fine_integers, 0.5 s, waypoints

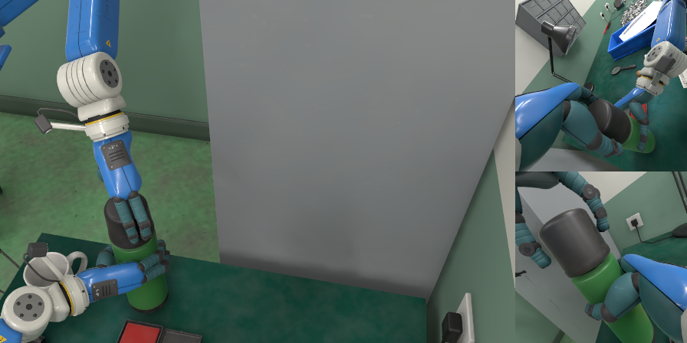R 444 -42 136, 17 94 -31, 98 -18 0, 50, tips 16 17 123, 21 82 124, 4 83 125. L 441 -63 240, 0 1 -100, -51 86 0, 79, tips 15 0 125, 22 -94 125, 4 -94 126. Camera 659 -627 909, -1 71 -71, 100 2 0
44363,-4235,13574,-15886,-13241,-11577,5006,1621,1717,12295,2133,8162,12395,409,8285,12479,44136,-6328,24042,-8265,30285,84,7907,1543,27,12464,2152,-9366,12527,361,-9393,12570

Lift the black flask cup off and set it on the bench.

44457,-4337,13571,-15966,-13238,-11522,3602,2073,6615,10298,2057,5261,11900,493,6141,11899,44292,-6361,24094,4303,31110,26,7913,1493,87,12487,2155,-9371,12524,362,-9371,12569
